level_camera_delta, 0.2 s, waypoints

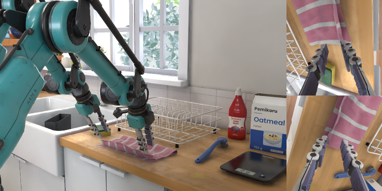R 13 373 1125, 18 89 42, 47 -46 75, 31. L -171 374 1308, 34 88 33, -62 47 -62, 30. Camera 1350, 0 17 99, 100 0 0

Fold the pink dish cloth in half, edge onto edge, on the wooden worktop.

R530470470492505509500 L502480502488465500500
